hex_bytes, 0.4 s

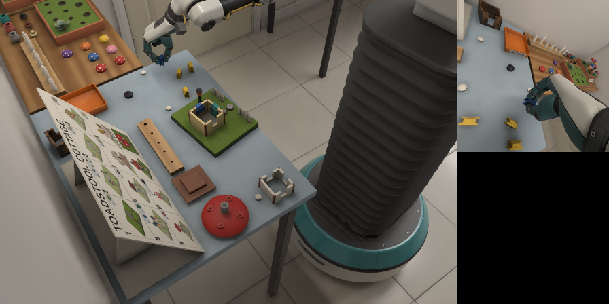R -217 817 963, 1 100 0, -100 1 2, 8, tips 15 36 124, 24 59 125, 7 60 125, -10 43 56, -22 42 51. Base. Camera 1684, -2 80 60, 100 2 0

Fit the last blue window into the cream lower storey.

8D475C74480A7F9B84FFF800800800800800800800800800800800800800800800800800800
